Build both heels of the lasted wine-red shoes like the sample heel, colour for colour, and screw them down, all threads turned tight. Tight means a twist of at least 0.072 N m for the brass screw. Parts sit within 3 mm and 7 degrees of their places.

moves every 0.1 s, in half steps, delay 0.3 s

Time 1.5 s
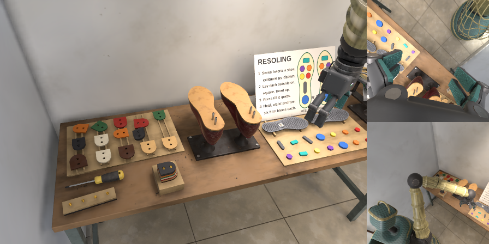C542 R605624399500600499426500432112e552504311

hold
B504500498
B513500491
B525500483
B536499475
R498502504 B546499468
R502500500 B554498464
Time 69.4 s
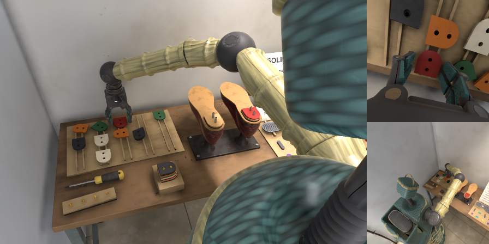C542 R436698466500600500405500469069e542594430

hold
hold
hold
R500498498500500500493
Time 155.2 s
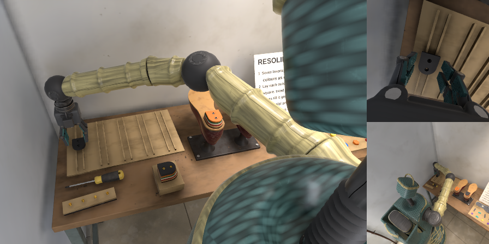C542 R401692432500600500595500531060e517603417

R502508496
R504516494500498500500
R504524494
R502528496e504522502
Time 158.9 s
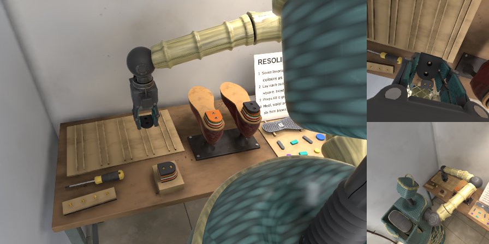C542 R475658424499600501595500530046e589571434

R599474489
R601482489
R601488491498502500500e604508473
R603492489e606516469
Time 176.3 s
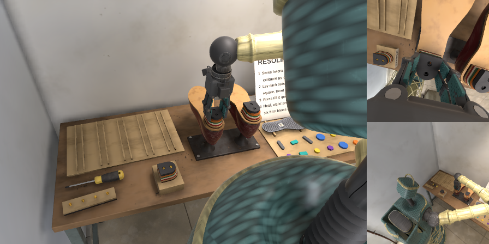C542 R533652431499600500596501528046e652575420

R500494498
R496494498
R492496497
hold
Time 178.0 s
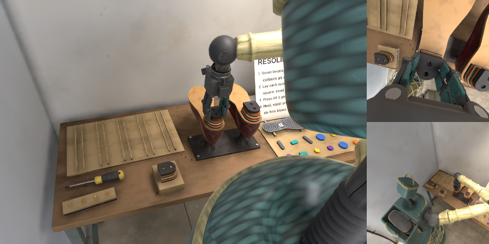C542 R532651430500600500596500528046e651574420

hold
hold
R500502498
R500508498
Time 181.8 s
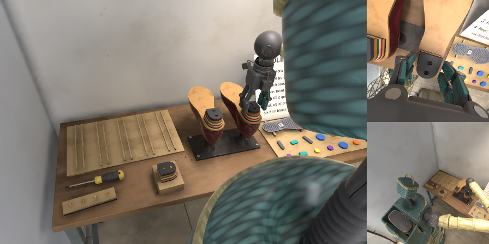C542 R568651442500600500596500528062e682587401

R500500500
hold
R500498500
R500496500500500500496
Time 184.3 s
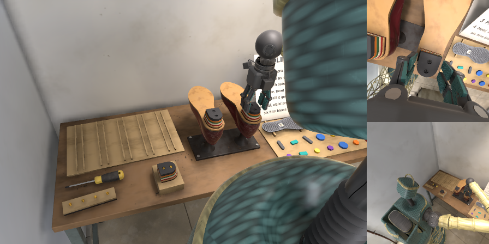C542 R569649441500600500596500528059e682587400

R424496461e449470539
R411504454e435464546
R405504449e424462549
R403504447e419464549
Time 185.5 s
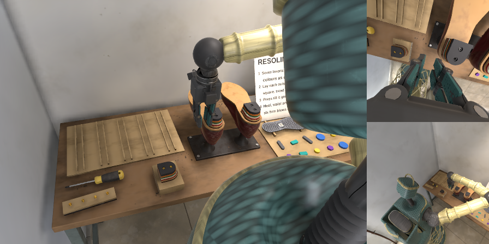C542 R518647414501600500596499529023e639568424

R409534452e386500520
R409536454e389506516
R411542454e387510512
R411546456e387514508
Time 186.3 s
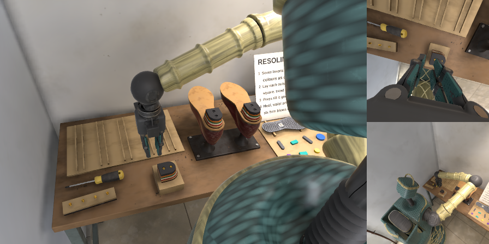C542 R478662392501600500596499529023e588566433

R413548456e397534487
R413548456e397534481
R415548456e401534477
R415548456e404536473
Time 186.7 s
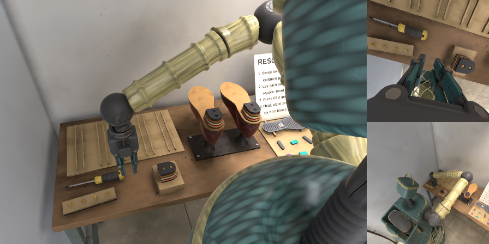C542 R459673382501600500596499529023e564572432

R419546458e408538470
R424542463e420534470
R436534468e436528474
R450526475e447526476
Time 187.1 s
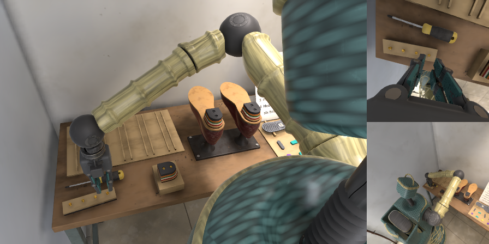C542 R440683372501600500596499529023e541579426

R465520482
R477512490
R488506497
R496502498
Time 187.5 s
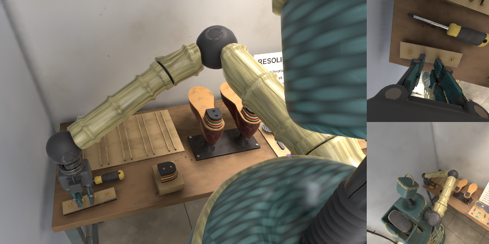C542 R428690365501600500596499529023e526586420

hold
hold
hold
hold
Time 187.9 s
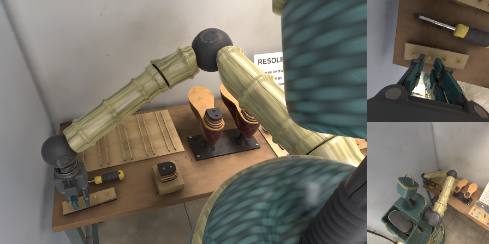C542 R425692364500600500596500528023e523587419

hold
R502500500
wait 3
R498506498
R498514498
R498520496
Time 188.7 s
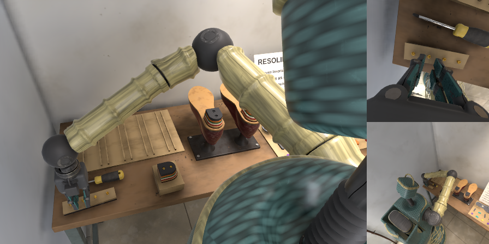C542 R426692364500600500596500529023e523587419

R498522496e494516500
R500518498e494518500
R502512500
R500504500500498500500
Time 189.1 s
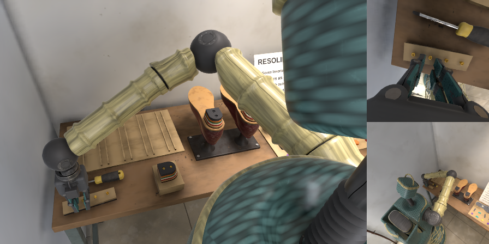C542 R425695363500600500596500529023e522589418

R500500500
hold
R500500500500500500484
hold
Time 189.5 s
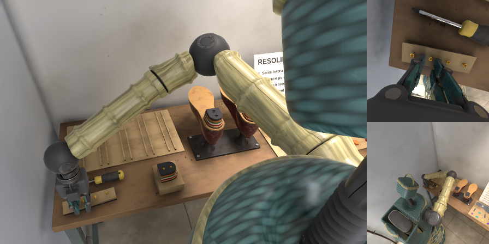C542 R425697363500600500596500529023e521591418

hold
hold
R500498500
R500488500500500500497
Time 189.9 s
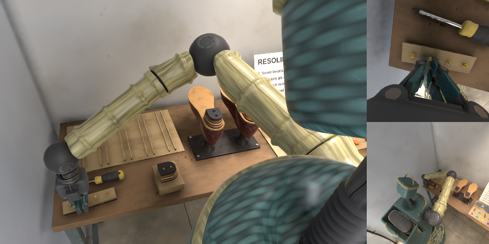C542 R425697363500600500596500529008e521591418

R500476500
R500454500e510472501
R500434500e514464501
R500414498e516454499
R500400498e518446497
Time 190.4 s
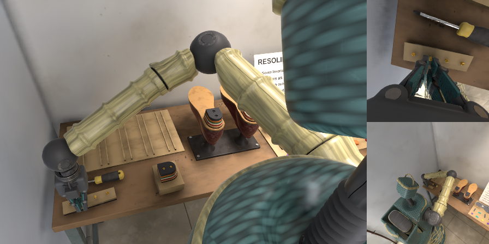C542 R425693363500600500596500529008e522589418

R500392500e522444498
R502392502e522446496
R512396507e530446498
R525402514e542450505
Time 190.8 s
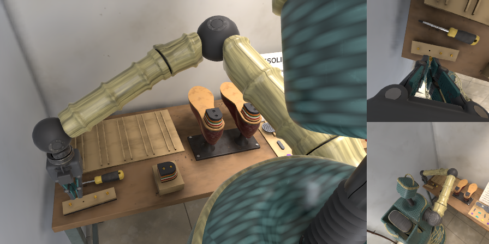C542 R425673363500600500596500530008e526579418

R546414525e559456514
R568432539e579464523
R583458548e592478530
R591480552e598490533
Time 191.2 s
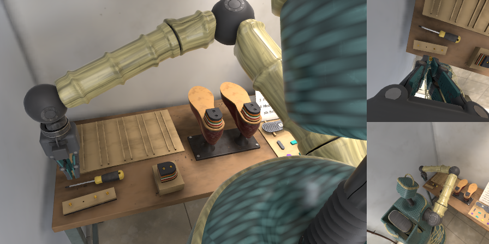C542 R429651365500600500596500530008e533567418

R593496554e600498531
R595502555500502498500e604502529
R595504555e605506525
R596504557e607506521
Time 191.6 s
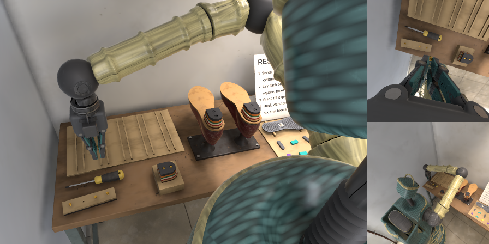C542 R447642376499600500596501530008e553561425

R595504555e607508515
R593502552e607510511
R595504553e610514507
R595504555e610514501
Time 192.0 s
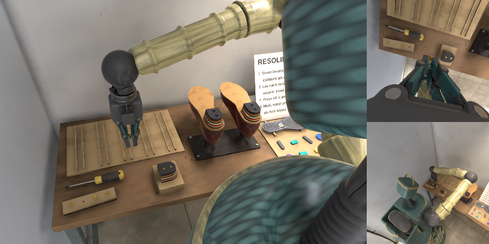C542 R468643388499600500596500529008e576562430

R595504555e611516496
R595502555e609520491
R595502555e609524487
R595504553
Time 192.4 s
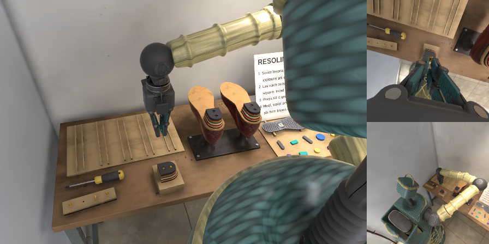C542 R489643401499600500596500529008e601565432

R593502554
R591500552e600524473
R583502548e590530474
R573504543e576522473
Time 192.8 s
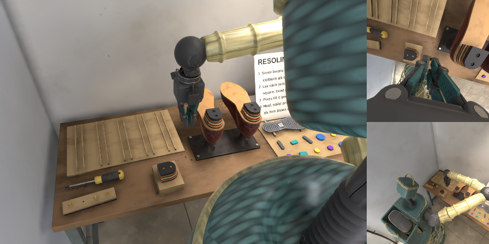C542 R510644413500600500596500529008e626570429

R558502536e562516476
R544500527500500498500e547514481
R531500518e529510488
R517500509
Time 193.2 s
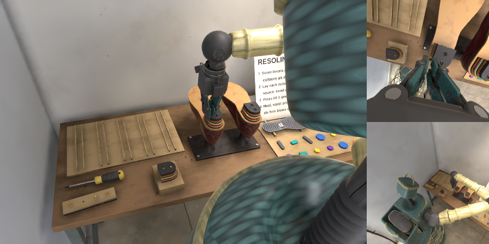C542 R528644423499600500596500529008e646575423

R506500504
hold
hold
R500500498
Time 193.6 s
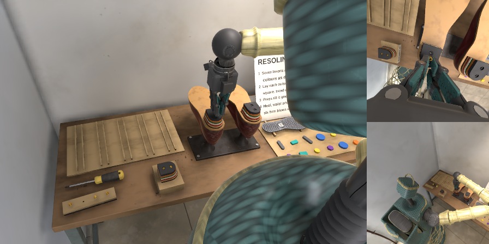C542 R534644427500600500596500529008e654577420

hold
hold
hold
hold
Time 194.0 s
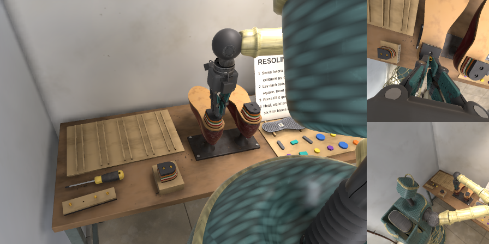C542 R534644427500600500596500529008e654577420

hold
R498500500
R496500500
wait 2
R500498498
R500500500
R498504504
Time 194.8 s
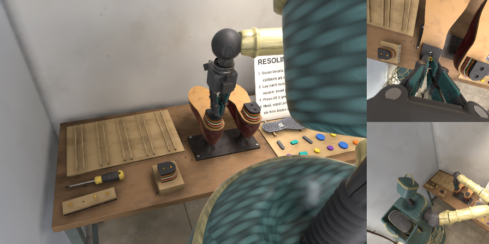C542 R533644427500600500596500529008e653577420

R497508508
R497512508
R500514504
R500514500
R498512498
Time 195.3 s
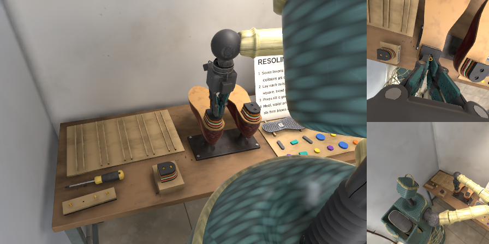C542 R533646428500600500596500529008e653578420

R498508498
R500506500
R500504500
hold
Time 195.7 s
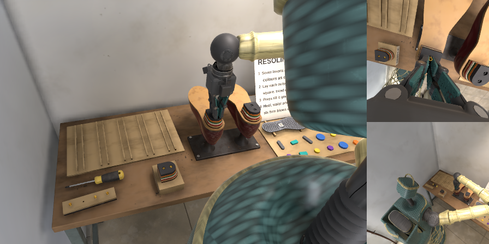C542 R533649428500600500596500529008e653579420

hold
hold
R500498500500500500508
hold
hold
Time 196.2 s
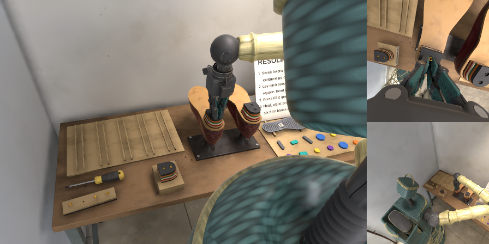C542 R533649428500600500596500529008e653579421

R498500498
R498494498
R498484500
R494476498500500500507
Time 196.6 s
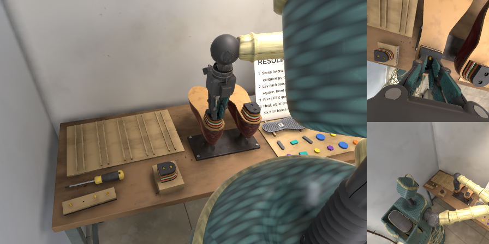C542 R533649429500600500596500529016e653579420

R487470491e490492503
R471480482
R452502473
R434520463
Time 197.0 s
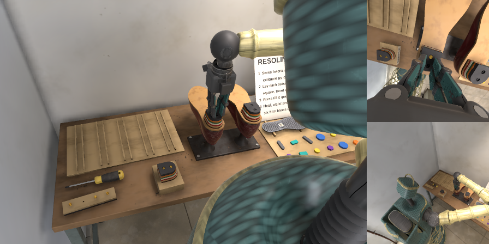C542 R532646428500600500596500529023e653577420

R421532455e419494535
R415536450e409500536
R415536450e403500534
R415536450e402500529
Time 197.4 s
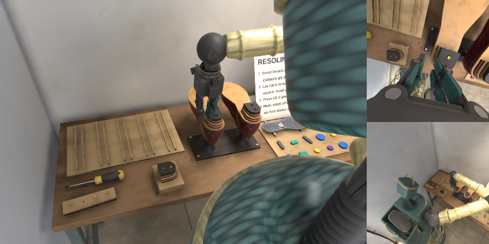C542 R521647421501600500596499529023e643574424

R413538450e398502525
R411538450e394504521
R413536450e395506517
R413536450e393510513
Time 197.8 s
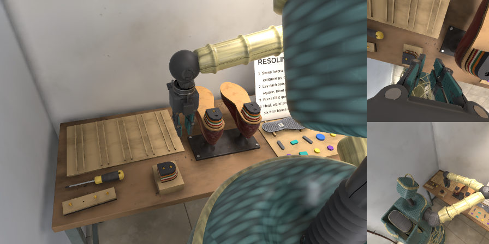C542 R502655410501600500596499529023e621574432

R413538450e393514509
R411538450e393518505
R411538450e392518499
R413536450e392518493
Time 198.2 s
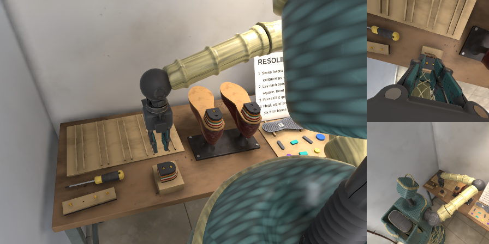C542 R483663399501600500596499529023e597575435

R413536450e395522489
R413538450e397524485
R413538450e399526481
R413538452e403528477
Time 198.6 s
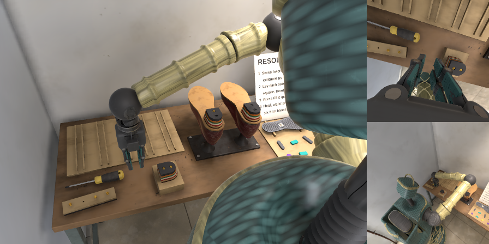C542 R464672387501600500596499529023e572579435

R413536452e402530471
R413536450e404532467
R413536450502500502500e406534464
R417536454e414532462
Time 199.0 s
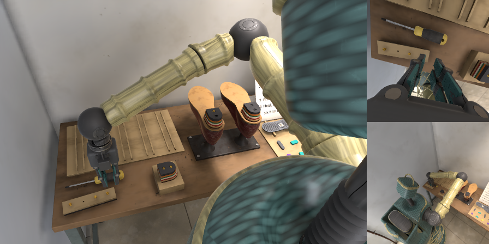C542 R445681376501600499596499529023e549585431

R425532459e424530463
R438526466
R452520473
R463514481
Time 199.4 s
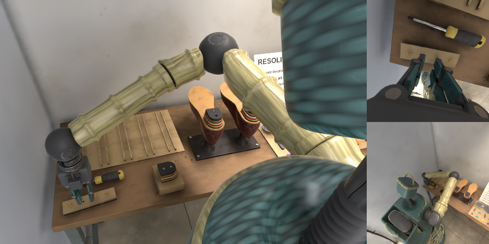C542 R426689365501600500596499529023e528592423

R477510488
R488504495e494514498
Re502508502
R500500500
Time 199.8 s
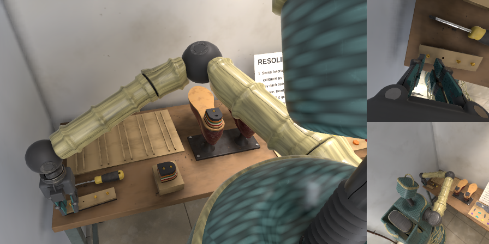C542 R417693359501600500596499529023e517595416

hold
hold
hold
hold
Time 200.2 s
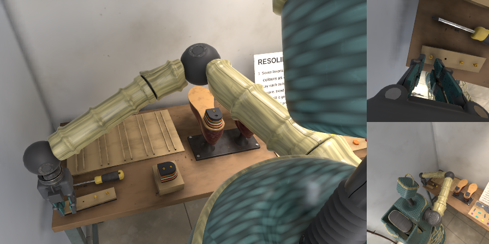C542 R416693359500600500596500529023e516597415

R502500500
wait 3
R502508500
R502516500
R502518500
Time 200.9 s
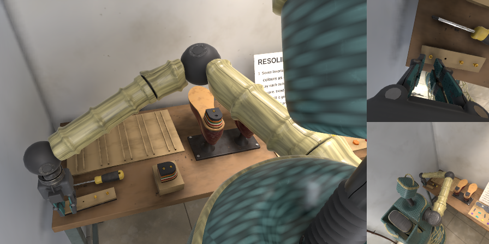C542 R416693359500600500596500529023e516597415

R500514500
R500508500
hold
hold
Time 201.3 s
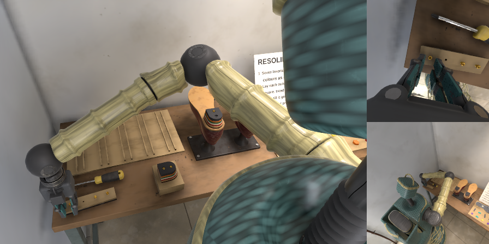C542 R416696359500600500596500529023e515598415

R500498500500500500484
hold
hold
hold
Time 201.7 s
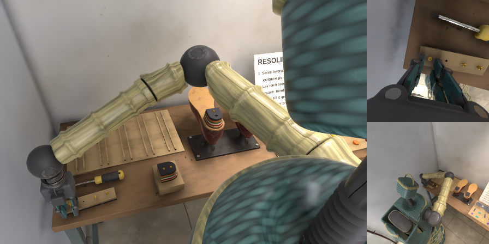C542 R416697359500600500596500529023e515598415

hold
R500490498500500500497
R500480500500500500504e508494505
R506464502e512488507
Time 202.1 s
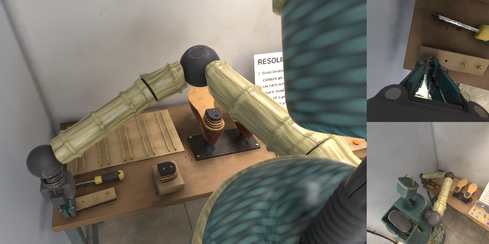C542 R416697359500600500596500529008e515598415

R518456507
R539456521
R560462530e562470534
R576462539e579470541
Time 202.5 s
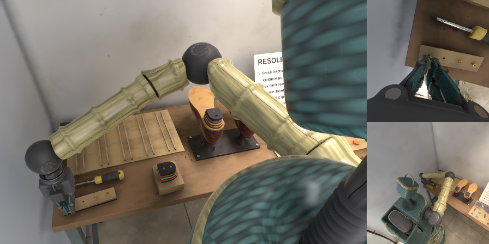C542 R417691360500600500596500529008e517597416

R583460542e585466540
R587458544e592468538
R587460542e594470534
R585460544e596470531
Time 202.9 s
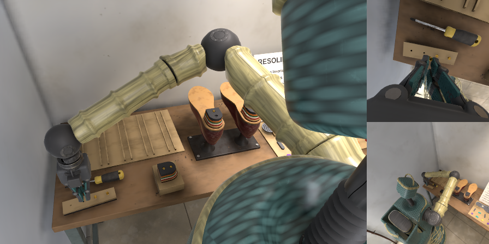C542 R431682367499600500596500529008e529589423

R585460544e598472527
R585460542e599476523
R587460542e599474517
R587460544e603474513
